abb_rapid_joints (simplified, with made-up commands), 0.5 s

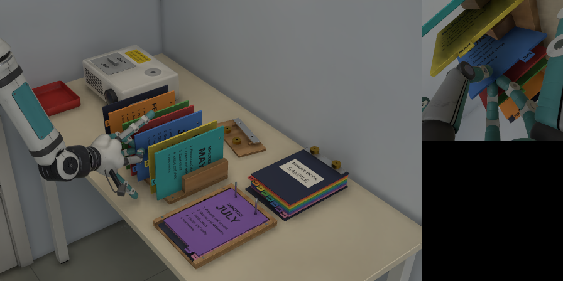R joints 50 60 97 109 61 112, 622 -352 868, 92 18 -34, -19 98 0, 12, tips 0 -14 147, 112 -37 130, 8 11 146, -8 11 146, -111 -36 131. Torso joints 708. Base. Camera -52 -1415 1756, 54 62 -57, 76 -65 1
MoveAbsJ [50.2,60.4,97.4,109.5,60.7,112.1], v10, fine, tool0;
g_MoveTo 11.7;
Set_thumb [0.0,-14.0,146.7];
Set_index [112.4,-36.6,129.6];
Set_middle [8.0,11.0,146.2];
Set_ring [-8.2,11.3,146.5];
Set_little [-110.7,-35.9,131.2];
Set_torso [707.7];
Set_base [0.0,0.0,0.0];

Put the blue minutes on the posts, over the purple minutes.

MoveAbsJ [50.1,60.5,97.3,109.6,60.6,112.1], v10, fine, tool0;
g_MoveTo 3.7;
Set_thumb [0.0,-9.0,146.7];
Set_index [112.9,-36.9,129.3];
Set_middle [6.0,8.1,146.2];
Set_ring [-5.2,7.2,146.5];
Set_little [-113.0,-36.9,128.8];
Set_base [0.2,0.0,0.0];
